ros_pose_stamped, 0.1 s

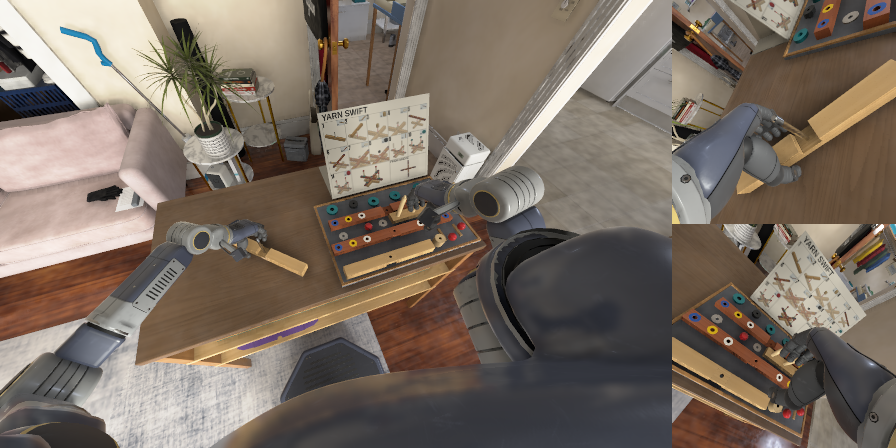R 344 -331 213, 1 -9 -100, 100 3 1, 49, tips 15 15 124, 21 80 125, 4 79 125, -12 80 122, -28 81 109. L 514 112 26, -1 0 -100, -68 73 1, 56, tips 15 -11 125, 21 -82 126, 4 -82 125, -13 -83 122, -27 -84 109. Base. Head -19 56. Camera 100 -23 670, 53 -18 -83, -32 -95 0
right_pose: {position: {x: 0.3442, y: -0.3305, z: 0.2132}, orientation: {x: 0.695, y: 0.717, z: -0.029, w: 0.034}}
right_gripper: {position: 0.0494}
right_thumb: {thumb_x: 0.0151, thumb_y: 0.0149, thumb_z: 0.1240}
right_index: {index_x: 0.0210, index_y: 0.0795, index_z: 0.1249}
right_middle: {middle_x: 0.0041, middle_y: 0.0791, middle_z: 0.1247}
right_ring: {ring_x: -0.0124, ring_y: 0.0799, ring_z: 0.1217}
right_little: {little_x: -0.0276, little_y: 0.0814, little_z: 0.1095}
left_pose: {position: {x: 0.5144, y: 0.1124, z: 0.0259}, orientation: {x: 0.366, y: -0.931, z: -0.003, w: 0.002}}
left_gripper: {position: 0.0562}
left_thumb: {thumb_x: 0.0150, thumb_y: -0.0110, thumb_z: 0.1247}
left_index: {index_x: 0.0212, index_y: -0.0824, index_z: 0.1257}
left_middle: {middle_x: 0.0042, middle_y: -0.0821, middle_z: 0.1252}
left_ring: {ring_x: -0.0126, ring_y: -0.0828, ring_z: 0.1218}
left_little: {little_x: -0.0271, little_y: -0.0843, little_z: 0.1090}
base: {forward: 0.0000, left: 0.0000, turn_left: 0.000}
head: {pan: -0.329, tilt: 0.976}

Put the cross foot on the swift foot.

right_pose: {position: {x: 0.3362, y: -0.3200, z: 0.2090}, orientation: {x: 0.705, y: 0.709, z: -0.007, w: 0.008}}
right_gripper: {position: 0.0498}
right_thumb: {thumb_x: 0.0152, thumb_y: 0.0146, thumb_z: 0.1241}
right_middle: {middle_x: 0.0041, middle_y: 0.0784, middle_z: 0.1248}
right_ring: {ring_x: -0.0124, ring_y: 0.0796, ring_z: 0.1217}
left_pose: {position: {x: 0.5146, y: 0.1123, z: 0.0261}, orientation: {x: 0.366, y: -0.931, z: -0.002, w: 0.002}}
left_thumb: {thumb_x: 0.0149, thumb_y: -0.0111, thumb_z: 0.1247}
left_index: {index_x: 0.0211, index_y: -0.0827, index_z: 0.1256}
left_middle: {middle_x: 0.0043, middle_y: -0.0821, middle_z: 0.1252}
left_ring: {ring_x: -0.0126, ring_y: -0.0830, ring_z: 0.1218}
left_little: {little_x: -0.0270, little_y: -0.0845, little_z: 0.1090}
head: {pan: -0.327, tilt: 0.975}
